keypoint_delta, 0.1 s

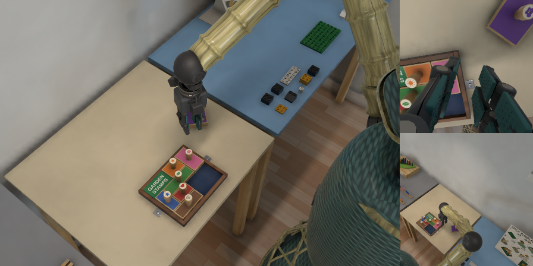R -22 1038 776, -1 100 -1, 90 1 43, 28. Camera 1170, 0 81 58, 100 0 0

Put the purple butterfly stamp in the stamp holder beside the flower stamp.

R505506554490501490514500511
